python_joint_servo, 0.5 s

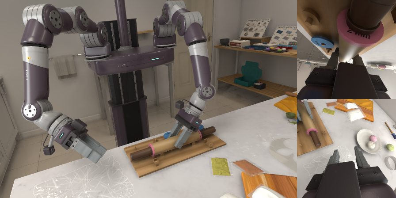R joints 40 66 10 83 -100 -54 -3, 523 -339 1033, 56 57 -60, 83 -42 38, 50. L joints -12 67 29 63 73 41 32, 476 -43 938, -4 -63 -78, 100 -7 1, 44. Torso joints 919. Base. Camera 1031 -400 1387, -84 39 -37, 45 89 -9
right.servo_j([0.690, 1.155, 0.177, 1.457, -1.746, -0.945, -0.056])
right.gripper.move(0.050)
left.servo_j([-0.210, 1.178, 0.498, 1.099, 1.280, 0.711, 0.560])
left.gripper.move(0.044)
torso.move(0.919)
base.move(0.000, 0.000, 0.000)

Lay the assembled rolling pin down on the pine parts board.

right.servo_j([0.689, 1.156, 0.177, 1.456, -1.746, -0.945, -0.055])
left.servo_j([-0.206, 1.180, 0.500, 1.095, 1.285, 0.718, 0.553])
left.gripper.move(0.059)
